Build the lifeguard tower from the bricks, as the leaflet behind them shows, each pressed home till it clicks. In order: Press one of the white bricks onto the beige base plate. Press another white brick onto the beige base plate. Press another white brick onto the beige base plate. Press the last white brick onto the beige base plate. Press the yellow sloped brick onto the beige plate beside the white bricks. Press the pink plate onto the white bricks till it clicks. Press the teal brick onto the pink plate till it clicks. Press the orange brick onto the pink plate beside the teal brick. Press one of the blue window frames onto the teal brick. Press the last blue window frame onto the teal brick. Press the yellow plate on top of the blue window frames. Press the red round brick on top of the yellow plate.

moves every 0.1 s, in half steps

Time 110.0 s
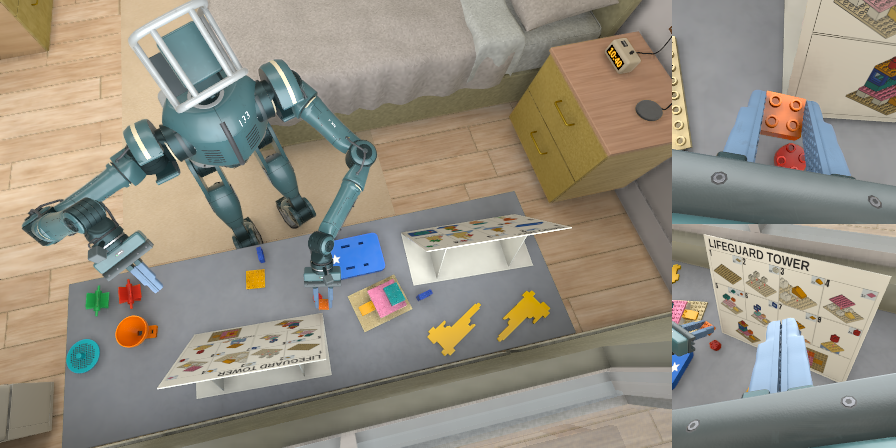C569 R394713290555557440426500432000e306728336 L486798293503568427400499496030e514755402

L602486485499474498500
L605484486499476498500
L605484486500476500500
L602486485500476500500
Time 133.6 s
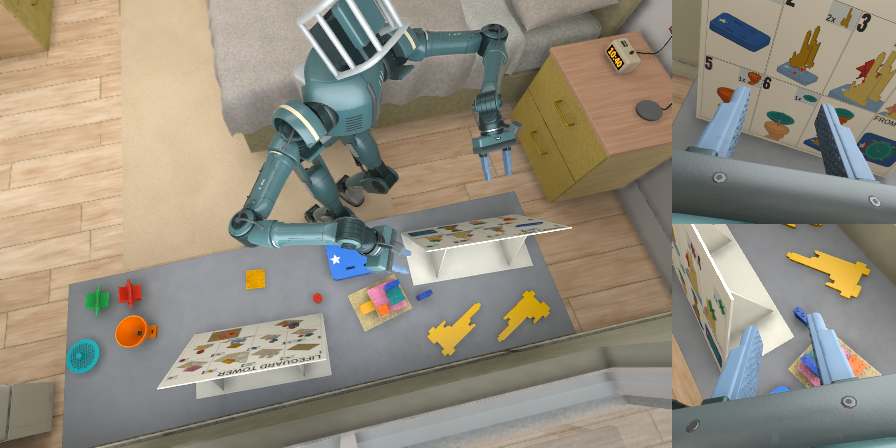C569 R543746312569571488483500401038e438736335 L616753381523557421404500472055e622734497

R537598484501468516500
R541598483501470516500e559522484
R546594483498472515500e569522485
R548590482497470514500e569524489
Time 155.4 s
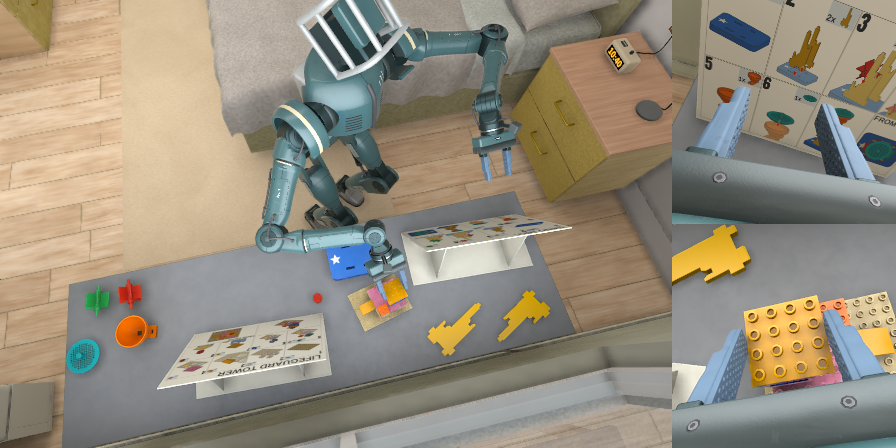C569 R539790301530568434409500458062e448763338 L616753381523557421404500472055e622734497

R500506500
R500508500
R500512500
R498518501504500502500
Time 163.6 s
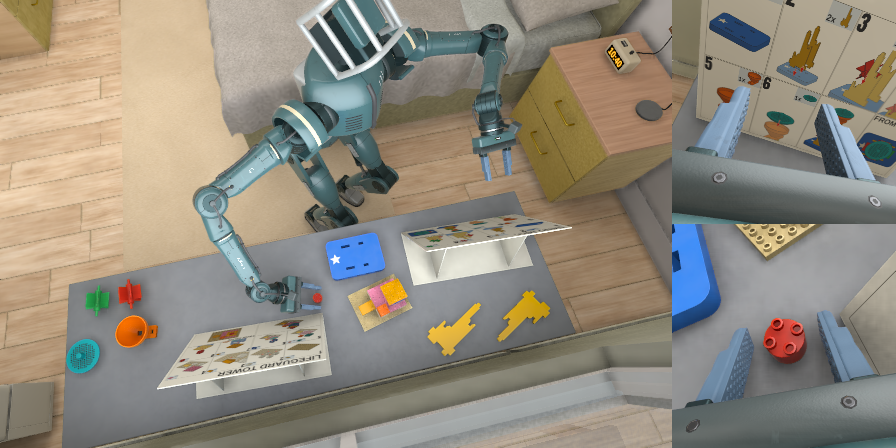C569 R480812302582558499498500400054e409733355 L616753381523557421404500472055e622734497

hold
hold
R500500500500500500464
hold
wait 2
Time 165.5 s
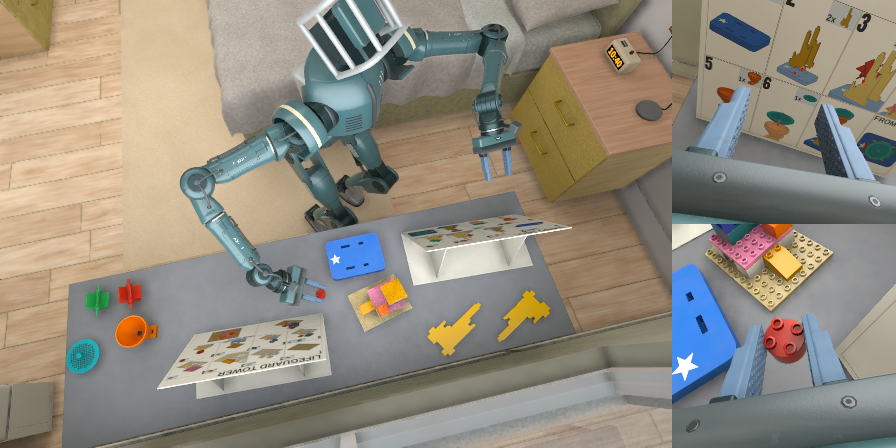C569 R483793301580558484481500402030e401726365 L616753381523557421404500472055e622734497

R523430495501516502500
R531436485501512502500
R541446474502510503500
R550466459502510503500
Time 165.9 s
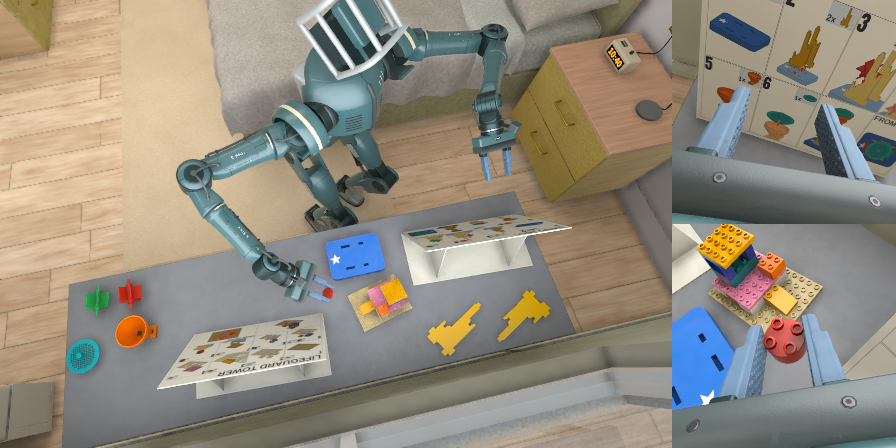C569 R491777298576560475469500405030e402720365 L616753381523557421404500471055e622734497

R558484449501510502500
R561496454501508502500
R560500467501506502500
R561500488
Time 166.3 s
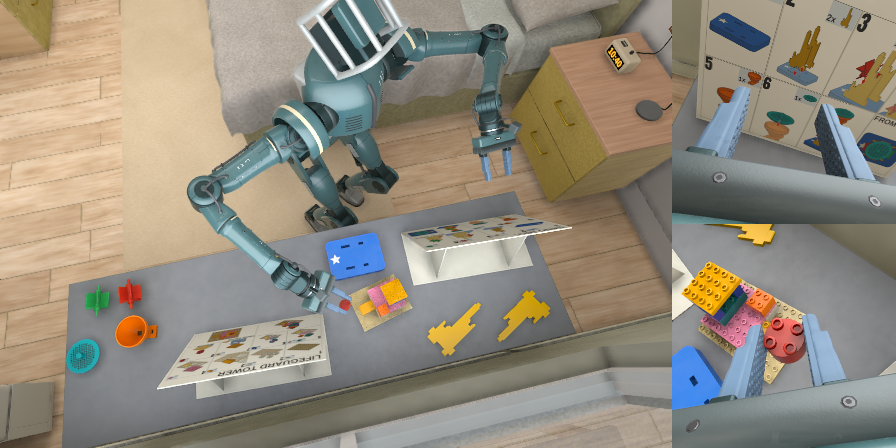C569 R504775289573562472464500407030e410725355 L616753381523557421404500471055e622734497

R564500507500504500500
R565500528499502498500
R567500543499498498500
R566500548499498498500
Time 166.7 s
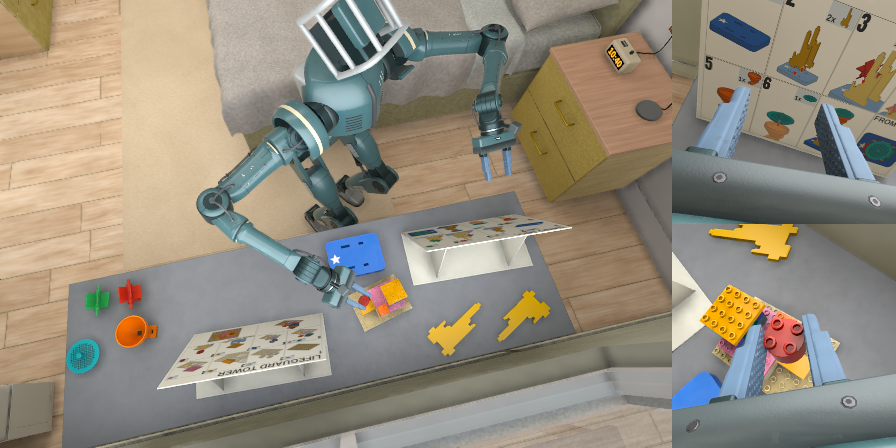C569 R518775294573561471463500407030e415732349 L616753381523557421404500472055e622734497

R562500549499500498500
R555500541499504498500
R551500532499508498500
R546500521500512496500
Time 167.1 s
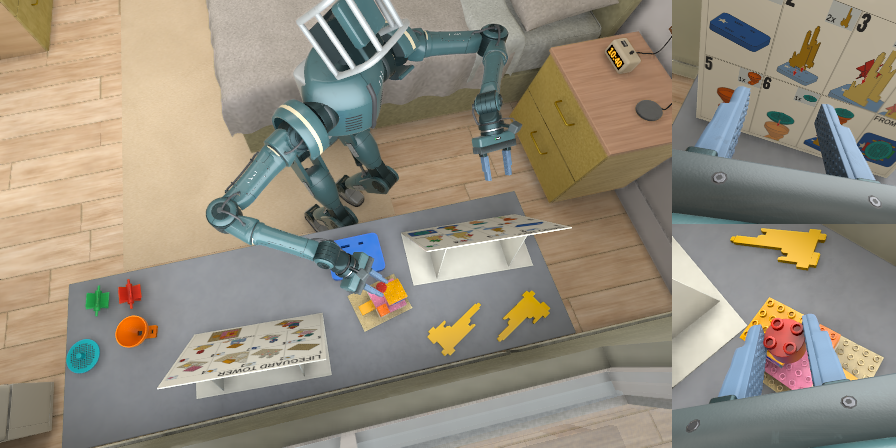C569 R530775303573561469461500408030e420739346 L616753381523557421404500472055e622734497

R541502512500516496500
R533502500498522497500
R527504490498526497500
R522512486498526497500
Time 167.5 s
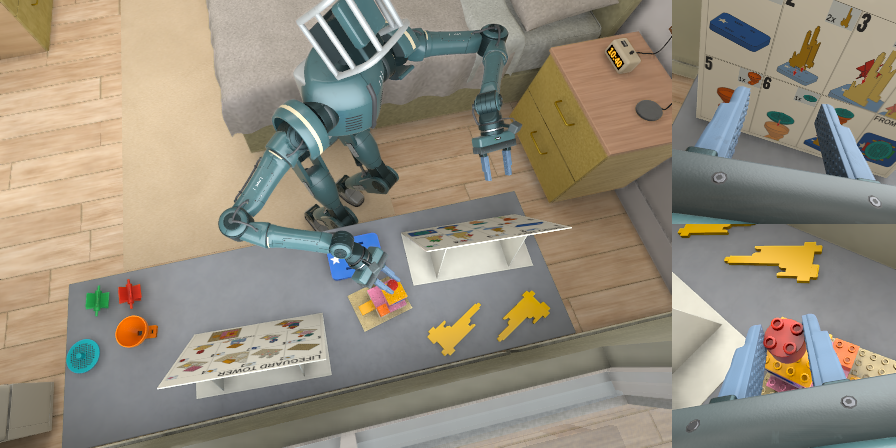C569 R537776304570558459449500414030e426747342 L616753381523557421404500472055e622734497

R517520489499520498500
R508526495
R502528499500504500500
R500518500
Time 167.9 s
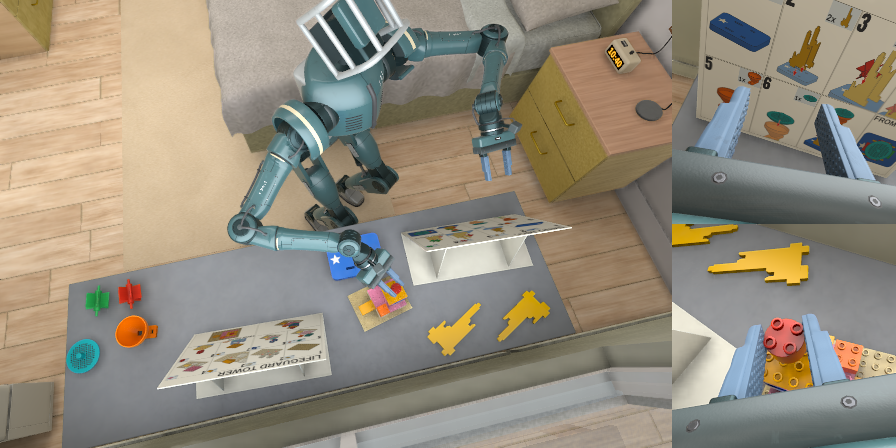C569 R540780302565557450439500420030e430752341 L616753381523557421404500472055e622734497

hold
hold
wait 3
R500498500
hold
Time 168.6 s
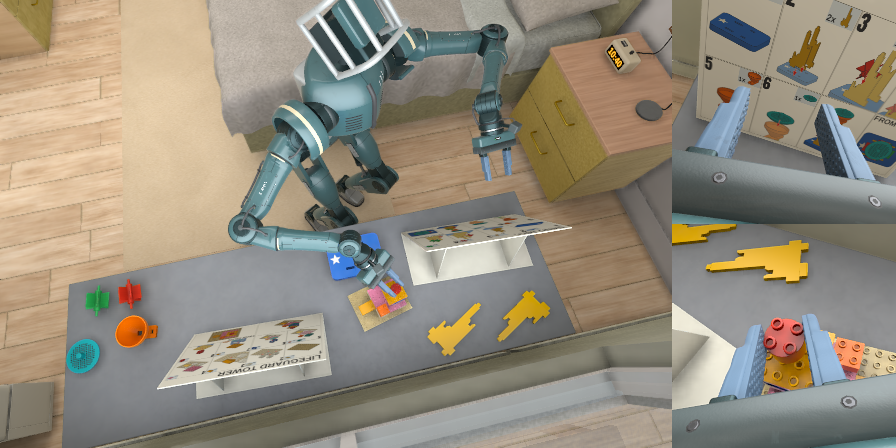C569 R540782302565557450439500421030e430752341 L616753381523557421404500472055e622734497

hold
hold
R499508498498500501500
R497516499
R498518501
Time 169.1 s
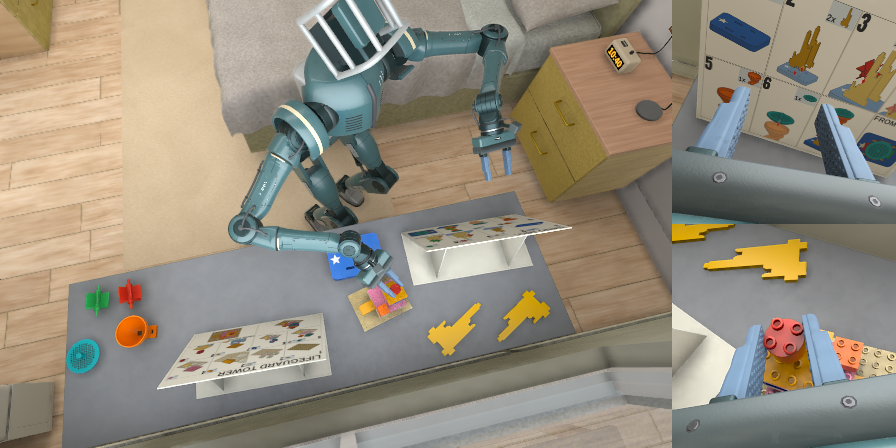C569 R540783302565557450439500421030e430753342 L616753381523557421404500472055e622734497

R500516500
R500512500
R500508500
hold
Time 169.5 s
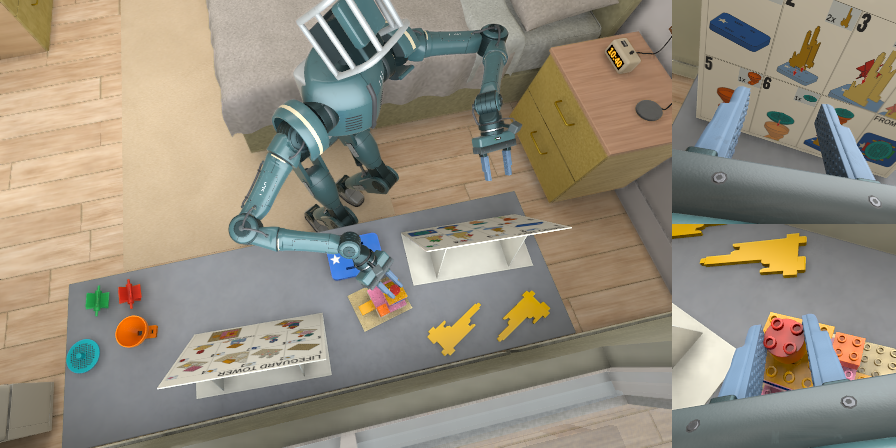C569 R540786302565557450439500421030e430754342 L616753381523557421404500472055e622734497

hold
R500500500
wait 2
R500504500
R498510501
R498512501
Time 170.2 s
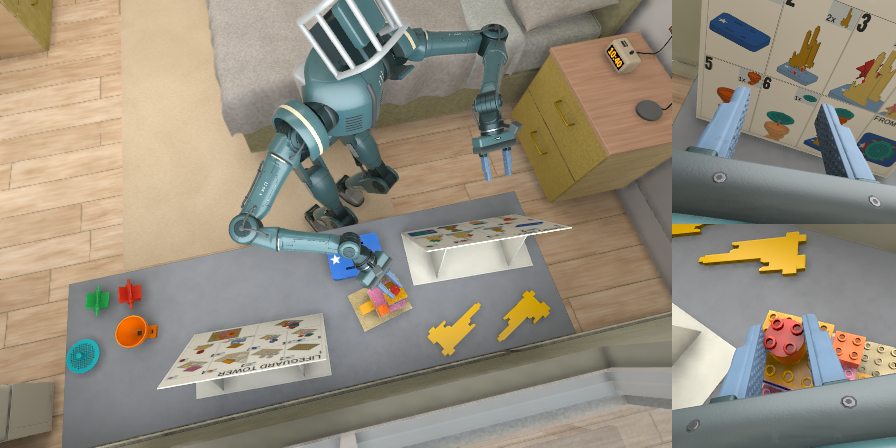C569 R540787302565557450439500421030e430754342 L616753381523557421404500472055e622734497

R500510500
R497516499502500503500
R497524499505500504500
R497530499506502506500
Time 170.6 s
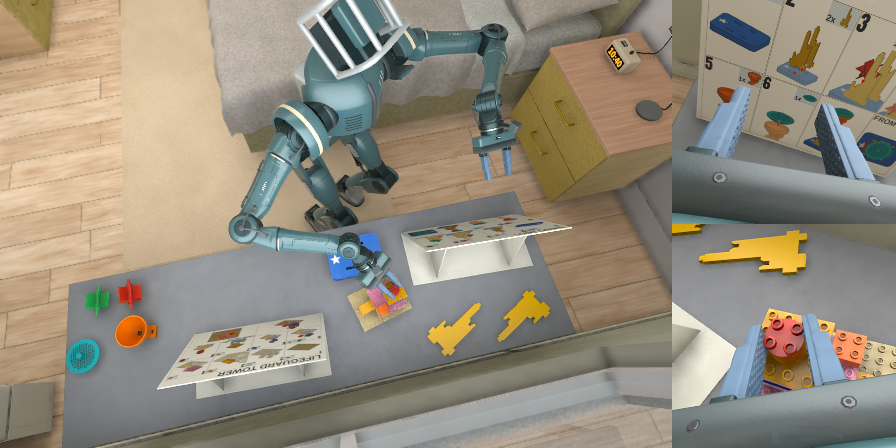C569 R540788302565557450439500421030e430754342 L616753381523557421404500472055e622734497

R496534500505502508500
R496532500
hold
hold
R497516499502500503510
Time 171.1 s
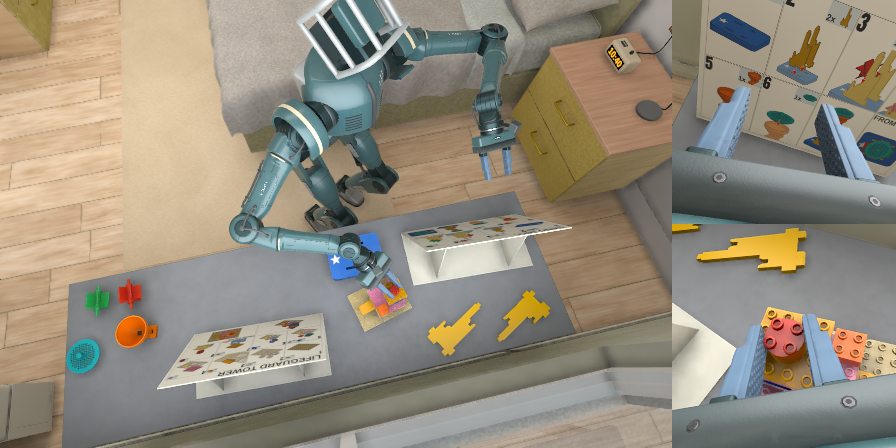C569 R540788302565557450439500421030e431755342 L616753381523557421404500472055e622734497

R498504501500500500508e497492499
R501496502
hold
hold
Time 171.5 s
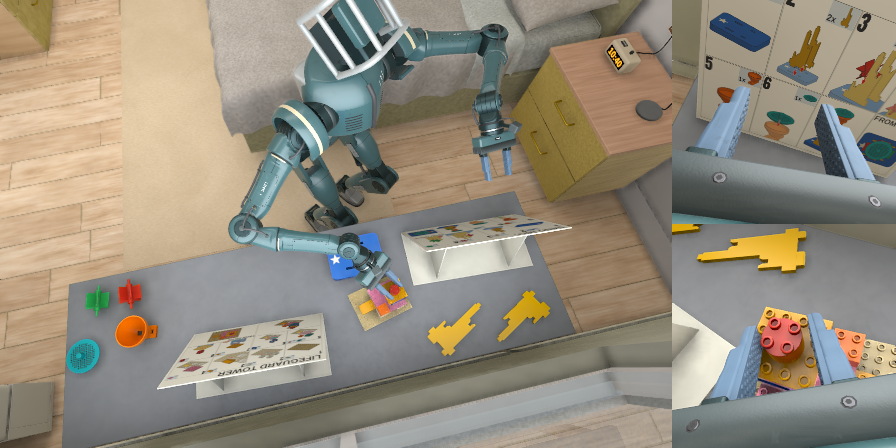C569 R540788302565557450439500421038e430754342 L617753381523557421404500471055e622734497

hold
hold
hold
R500490500500500500540
R500480500500500500540
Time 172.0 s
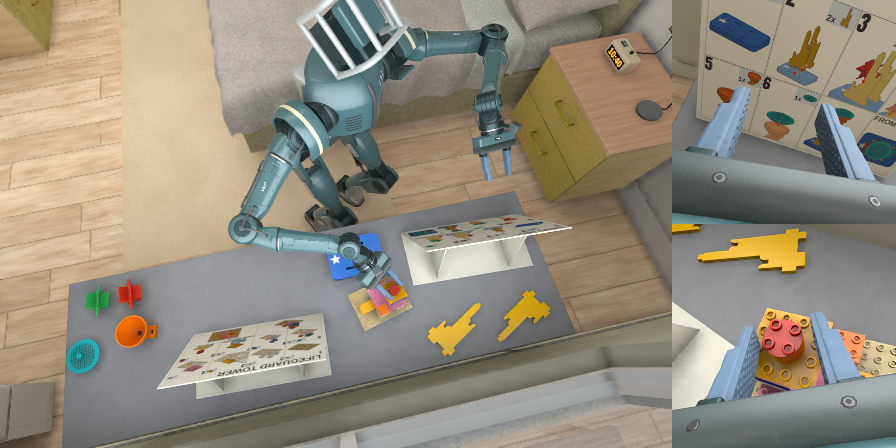C569 R539787302565557450439500421047e430753342 L616753381523557421404500472055e622734497

R500470500500500500537
R498462504
R487458517501500502500
R475456532502500503500
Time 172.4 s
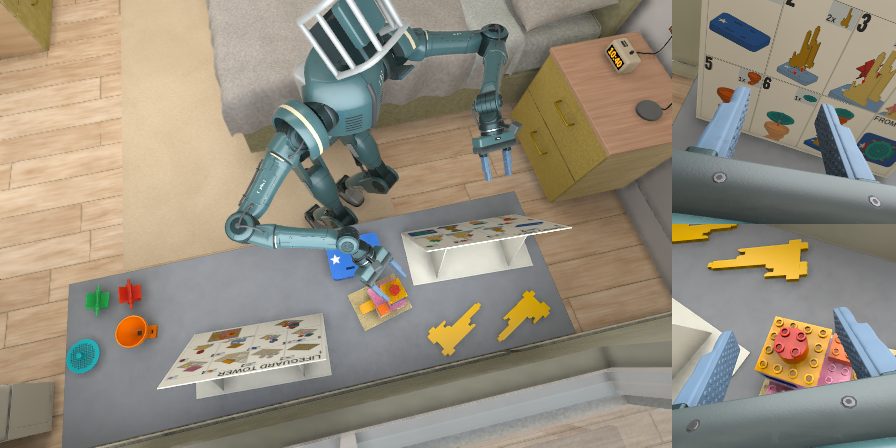C569 R538779304564558450439500421079e429750342 L616753381523557421404500472055e622734497

R465456541
R461458546
R464466544
R472474539501500497500
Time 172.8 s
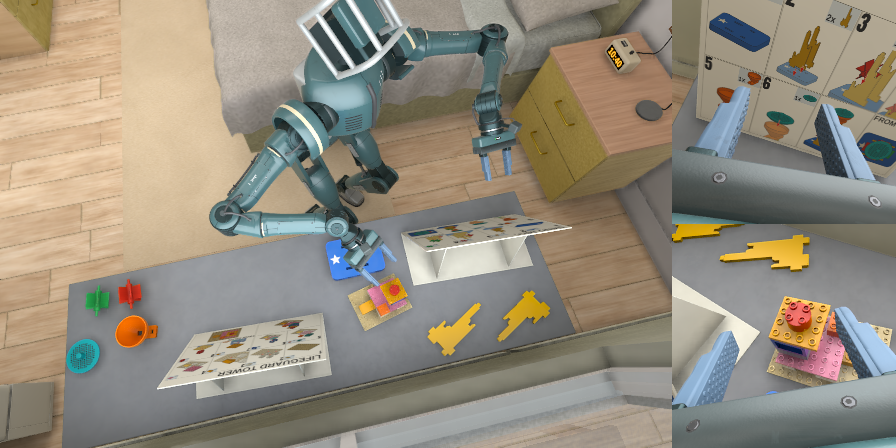C569 R531771313564559450439499421079e421740345 L616753381523557421404500472055e622734497

R480482529
R487490520499500498500
R493496511
hold
